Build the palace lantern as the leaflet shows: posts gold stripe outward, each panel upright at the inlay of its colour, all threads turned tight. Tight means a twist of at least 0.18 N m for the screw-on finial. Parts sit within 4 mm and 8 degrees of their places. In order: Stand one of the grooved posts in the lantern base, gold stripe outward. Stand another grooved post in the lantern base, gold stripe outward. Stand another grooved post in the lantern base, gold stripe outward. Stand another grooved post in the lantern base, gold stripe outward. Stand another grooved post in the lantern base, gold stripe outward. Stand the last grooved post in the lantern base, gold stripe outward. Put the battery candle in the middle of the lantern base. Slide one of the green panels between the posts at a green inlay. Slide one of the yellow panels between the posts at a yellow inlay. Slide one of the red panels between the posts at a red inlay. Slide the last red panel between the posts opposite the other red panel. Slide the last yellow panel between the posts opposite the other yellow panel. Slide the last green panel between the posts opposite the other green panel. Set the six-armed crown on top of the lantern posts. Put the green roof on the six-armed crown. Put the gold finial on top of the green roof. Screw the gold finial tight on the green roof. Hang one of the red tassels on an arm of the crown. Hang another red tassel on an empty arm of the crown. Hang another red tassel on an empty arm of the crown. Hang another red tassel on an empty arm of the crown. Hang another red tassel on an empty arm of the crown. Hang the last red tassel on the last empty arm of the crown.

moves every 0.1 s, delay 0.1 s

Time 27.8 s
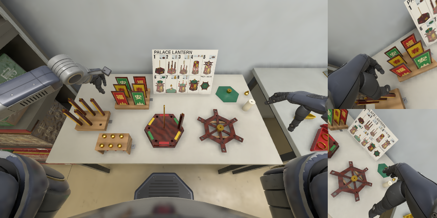C557 R607602308499600501476499597096t515488623i521606624m504606625r487607622l472604602e602609237 L421616356500600501507501400019t515477624i516429626m507456574r490460566l479461560e374559267 E500557

L451517496500506500500e493507470
L460523496500506500500e497510480
L474530497500504500500
L487533498500503500500
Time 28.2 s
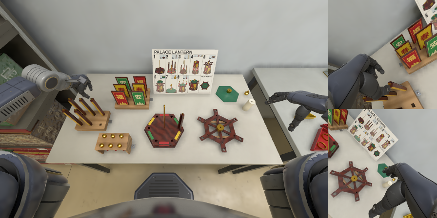C557 R607602308499600501476499597096t515488623i521606624m504606625r487607622l472604602e602609237 L404626355500600500499500400019t515477624i516429626m507456574r490460566l479461560e372564257 E500557

L496531499
L500525499
L501519499e502509502
L501511499
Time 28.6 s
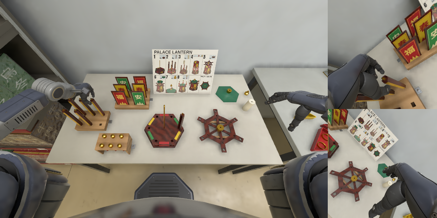C557 R607602308499600501476499597096t515488623i521606624m504606625r487607622l472604602e602609237 L403638355500600500498500400019t515477624i516429626m507456574r490460566l479461560e373570257 E500557

L500504499
hold
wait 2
Lt500495500i499506499
hold
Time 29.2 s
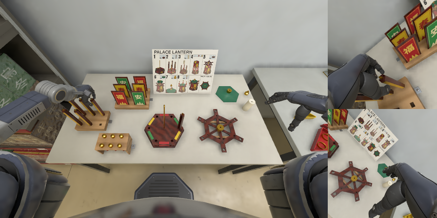C557 R607602308499600501476499597096t515488623i521606624m504606625r487607622l472604602e602609237 L403639355500600500498500400018t515476624i515430626m507456574r490460566l479461560e374571257 E500557

Li500506500
Lt500496500i500504500
Lt500496500i500504500
Lt500496500i500505500
